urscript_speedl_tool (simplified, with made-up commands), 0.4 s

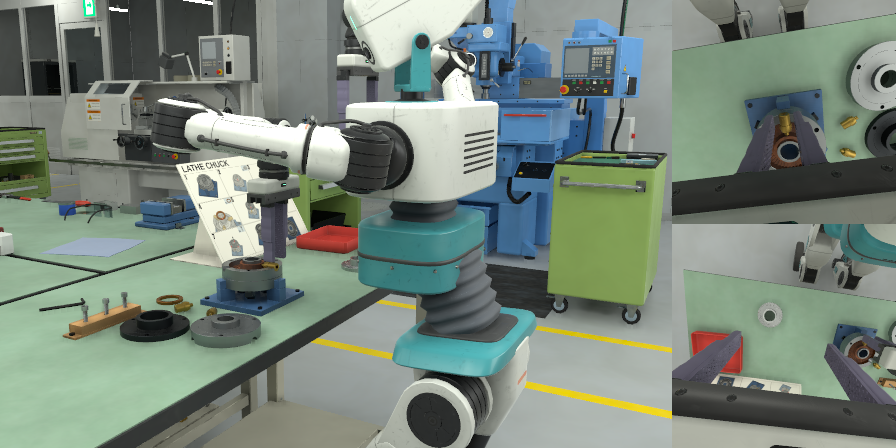R 54 84 1647, 0 100 0, -50 0 -86, 128. L -133 343 1398, -1 100 0, -50 -1 -87, 30. Base. Camera 1256, 0 20 98, 100 0 0

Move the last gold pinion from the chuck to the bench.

right: speedl(in_tool([0.000, 0.000, 0.000, 0.00, 0.00, 0.00]), a=5)
right: rq_move(0)
left: speedl(in_tool([0.002, 0.002, 0.030, 0.00, 0.00, 0.00]), a=5)
left: rq_move(196)
set_base([0.000, 0.000, 0.000])
